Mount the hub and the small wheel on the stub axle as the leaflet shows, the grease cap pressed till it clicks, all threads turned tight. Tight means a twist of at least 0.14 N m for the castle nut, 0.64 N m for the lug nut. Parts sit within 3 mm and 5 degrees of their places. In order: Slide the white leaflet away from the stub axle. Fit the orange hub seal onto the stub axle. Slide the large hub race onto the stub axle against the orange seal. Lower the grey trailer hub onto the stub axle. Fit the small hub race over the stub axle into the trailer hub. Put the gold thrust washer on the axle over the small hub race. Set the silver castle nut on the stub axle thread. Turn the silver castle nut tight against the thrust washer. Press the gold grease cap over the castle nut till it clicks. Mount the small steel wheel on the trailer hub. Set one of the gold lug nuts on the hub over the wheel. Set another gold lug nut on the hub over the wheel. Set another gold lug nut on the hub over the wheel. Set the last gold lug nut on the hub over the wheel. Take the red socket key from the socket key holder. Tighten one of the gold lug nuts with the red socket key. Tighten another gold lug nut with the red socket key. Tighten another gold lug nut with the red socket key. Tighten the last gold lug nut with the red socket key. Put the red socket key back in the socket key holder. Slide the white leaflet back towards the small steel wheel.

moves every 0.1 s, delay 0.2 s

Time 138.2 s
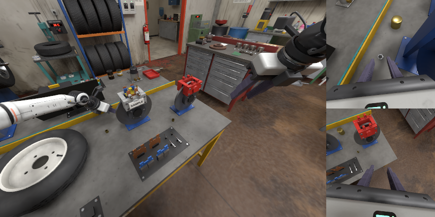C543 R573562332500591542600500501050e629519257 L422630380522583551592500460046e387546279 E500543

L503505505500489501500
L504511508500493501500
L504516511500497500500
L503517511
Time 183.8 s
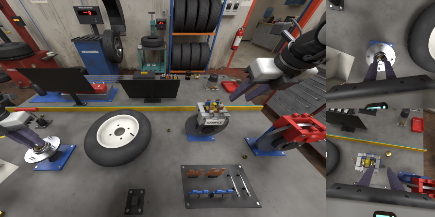C543 R573564332500591542600500501050e629519256 L362612310501600499598499519024e364542235 E500543

L501500500501553499500
L501500500501553499500
L501500500501553499500
L501500500501553499500
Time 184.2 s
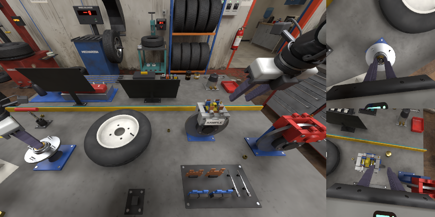C543 R573564332500591542600500501050e629519256 L362613310501600500581499442024e364542235 E500543

L501500500501552499500
L501500500501552499500
L501500500501553499500
L501500500501553499500
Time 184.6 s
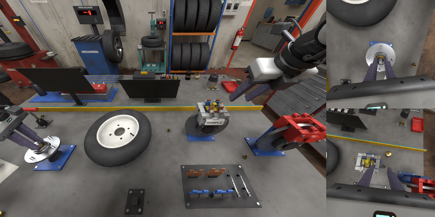C543 R573564332500591542600500501050e629519256 L362613310502600500515499401024e364542235 E500543

L501500500502553499500
L501500500502553499500
L501500499501553499500
L501500499501549499500e499497500
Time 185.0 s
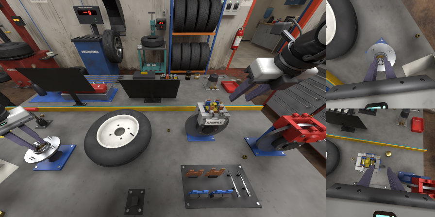C543 R573564332500591542600500501050e629519256 L362613310502600500431501427024e364543235 E500543

L501500500501531499500
hold
hold
hold
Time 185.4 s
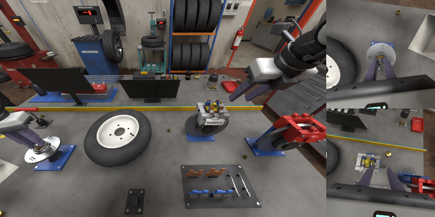C543 R573565332500591542600500501050e629519256 L362613310502600499403502475024e364542235 E500543

L501500500500501500510
hold
hold
hold
hold
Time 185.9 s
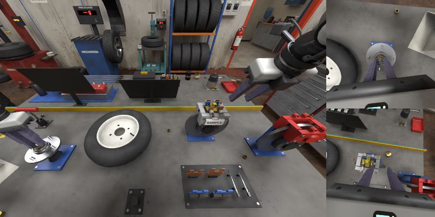C543 R573565332500591542600500501050e629519256 L362613310502600499403502476033e364542235 E500543

L499500499
L499500499500490500500
L500500500500471500500
L500500501499458500500
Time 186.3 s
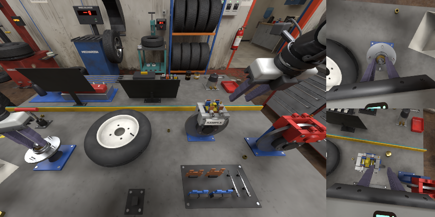C543 R573565332500591542600500501050e629519256 L362613309502600499403502476034e364542235 E500543

L500500500499455500500
L500500500499455500500
L500500500499455500500
L500500500499465500500
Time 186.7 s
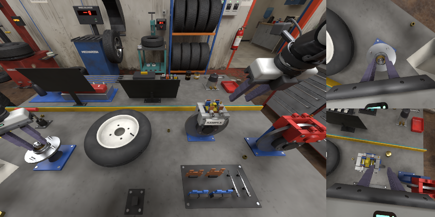C543 R573565332500591542600500501050e629519256 L362613309502600500436501423034e364542235 E500543

L500500500499483500500
hold
hold
L500500500501500500495
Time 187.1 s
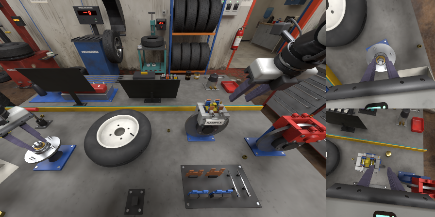C543 R573565332500591542600500501050e629519256 L362613309502600499472500404034e364543235 E500543

hold
hold
L500500500
L500500500500500500495
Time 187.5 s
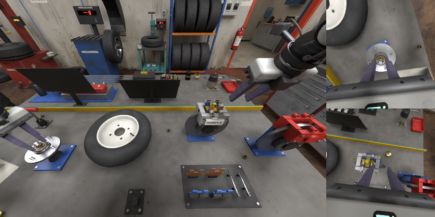C543 R573565332500591542600500501050e629519256 L362613310502600500472501404034e364542235 E500543

hold
L500500500500500500495
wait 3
L500500500500522500500
L500500500501540500500
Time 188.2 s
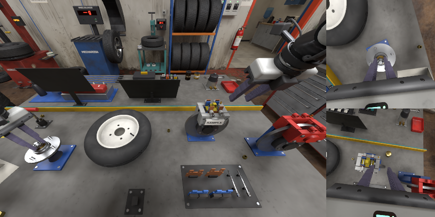C543 R573565332500591542600500501050e629519256 L362613310503600500472501404024e364542235 E500543

L500500500501530500500
L500500500500511500495
hold
hold
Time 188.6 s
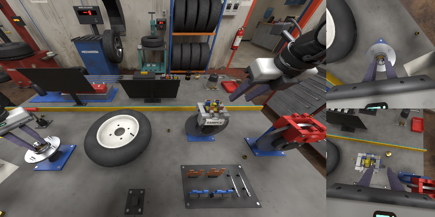C543 R573565332500591542600500501050e629519256 L362613310502600500440501420027e364542235 E500543

hold
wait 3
L500500500501501500511
hold
hold
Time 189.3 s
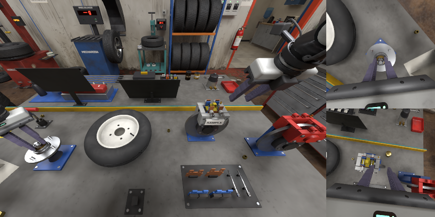C543 R573565332500591542600500501050e629519256 L362613310503600499438501421037e364542235 E500543

hold
L500496500
L500489500
L500484500
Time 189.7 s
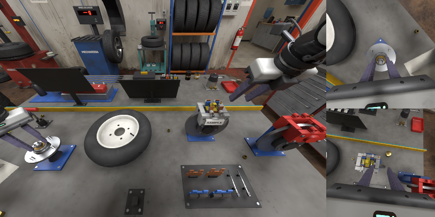C543 R573565332500591542600500501050e629519256 L362613309503600500438502422038e364542234 E500543

L500483500
L500487500499489500500
L500494500499469500500
L500499500499456501500
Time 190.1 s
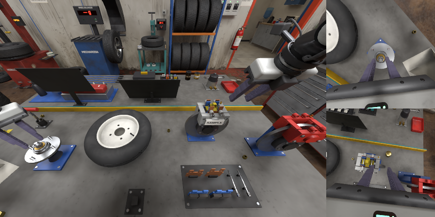C543 R573565332500591542600500501050e629519256 L362606309502600500440502420038e364541234 E500543

L500501500498453501500
L500500500499452500500
L500500500499451500500
L500500500499452500500
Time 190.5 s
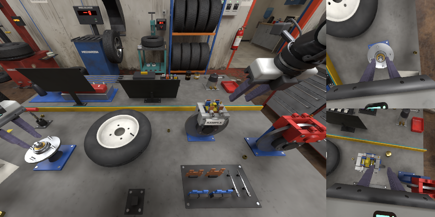C543 R573565332500591542600500501050e629519256 L362605310502600499500499400038e364542235 E500543

L500500500499452500500
L500500500499452501500
L500500500499452501500
L500500500499452500500e499497500
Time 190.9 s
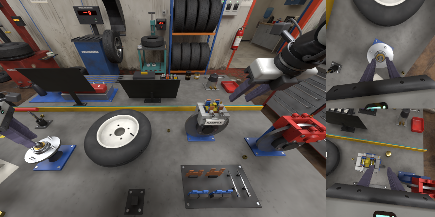C543 R573565332500591542600500501050e629519256 L362605309502600499574498433038e364542235 E500543

L500500500499452500500
L500500500499462500500
L500501499499482500500
hold
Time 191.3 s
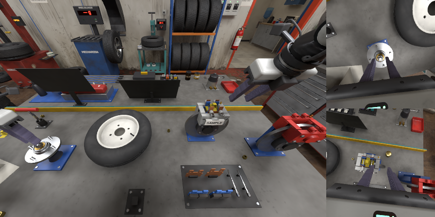C543 R573565332500591542600500501050e629519256 L362606309502600499600498494038e364542235 E500543

hold
R503504504500498500528e500508500 L501494501e500506500
R506508510500495500500 L505488503502500500500e500505501
R512512520500491500500 L520486510505500500500
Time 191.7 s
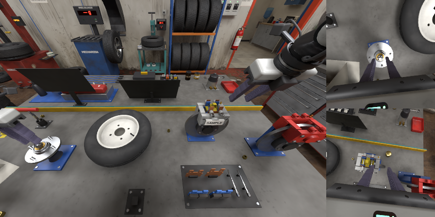C543 R573565332500591542600500501050e629519256 L362605309502600498600498497038e364542235 E500543

R519514529500488500500 L534487517508500500500
R524517536500486500500 L543488522510499501500
R526515541500485500500 L547487525511499500500
R527510543501488500500 L548487525512499500500
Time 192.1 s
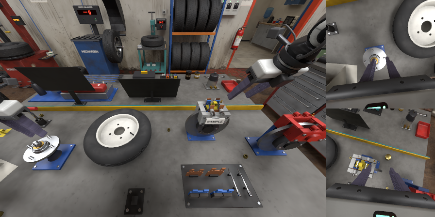C543 R580569343493591541599500516077e630522257 L373598315502600508600499498038e364541236 E500543

R528508542501491500500 L548486525512499500500
R524518537501492500500 L548486525512500500500
R518531529501493500500e491507517 L547486525512500500500
R510543517501493499500 L544487523511499500500
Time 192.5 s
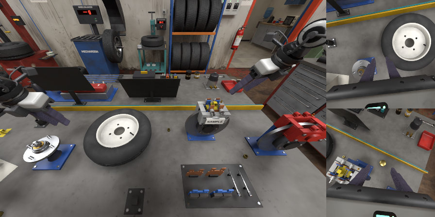C543 R593576363485591539594501535078e626526265 L397591327500596528600500499038e366544243 E500543

R503550506501493499500 L540488520509499499500
R500553501501494500500 L529492514507500499500
R500552501501494500500 L517495508505500500500
R499550502500494500500 L507498504
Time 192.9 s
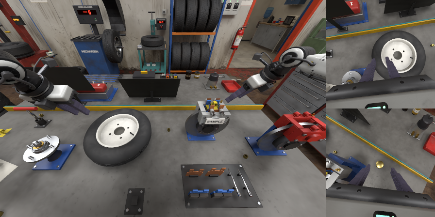C543 R596594367482591538590500543078e624530268 L413586335500592540600500500038e369547251 E500543

R498546504500495500500
R496540507500497500500 L500500500
R495533509
R495523508
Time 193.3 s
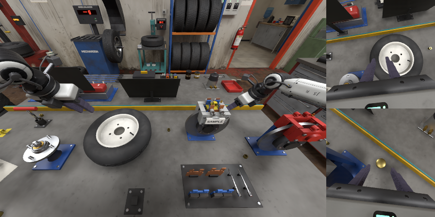C543 R595615368479591536586500551078e623539271 L416585337500590543600500500038e370548254 E500543

R496515506
R498507503
hold
hold
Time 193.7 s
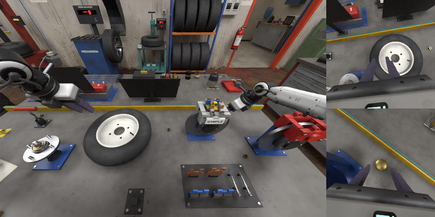C543 R593625371479591536586500551078e619544275 L416585337500590543600500500038e370548254 E500543

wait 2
R500504502
R499509504e495501505
R497514506
R496517508
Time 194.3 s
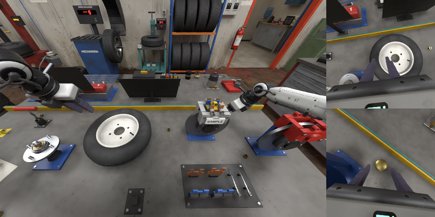C543 R593625372479591536586500551078e619544276 L416585337500590543600500500038e370548254 E500543

R496520509
R497519509501500500500
R497515506
R498510504
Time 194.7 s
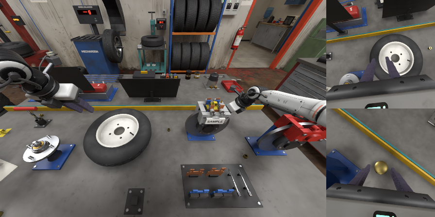C543 R592634375479591536586500551078e613549281 L416585337500590543600500500038e370548254 E500543

R499505502
hold
R500500500
hold
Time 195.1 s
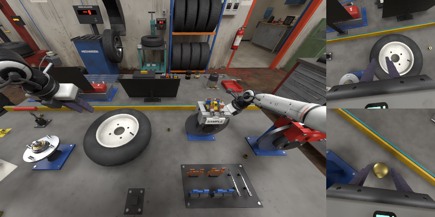C543 R591637377479590537586500551078e611551282 L416585337500590543600500500038e370548254 E500543

hold
R500500500500500500460
R500500500500500500460
R500500500500500500460
hold
R500500500500500500460
R500500500500500500490
R500500500500500500490
